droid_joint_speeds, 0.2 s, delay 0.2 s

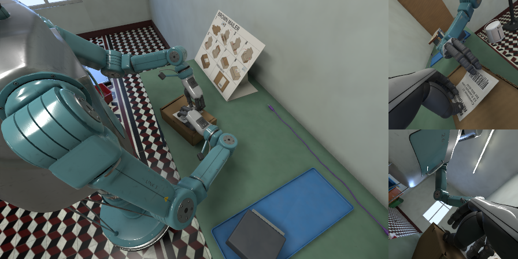R joints 18 25 -27 78 124 -78 -101, 368 -70 896, -7 83 -56, -5 56 83, 20, tips 15 27 124, 21 62 126, 4 62 126. L joints 43 6 -46 83 54 -76 -39, 450 -41 885, 0 0 -100, -9 100 0, 19, tips 15 -29 124, 21 -64 125, 4 -63 125. Torso joints 355. Base. Camera 111 -499 1467, 36 49 -79, 79 -61 -2

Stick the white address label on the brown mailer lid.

[0.00, 0.00, 0.00, -0.01, 0.01, -0.01, -0.01, 0.79, 0.002, 0.006, 0.000, 0.000, 0.000, 0.000, 0.000, 0.000, 0.000, -0.14, 0.04, -0.06, 0.18, -0.08, 0.03, 0.10, 0.79, 0.000, 0.000, 0.000, 0.000, 0.000, 0.000, 0.000, 0.000, 0.000, 0.000, 0.000, 0.000, 0.00]
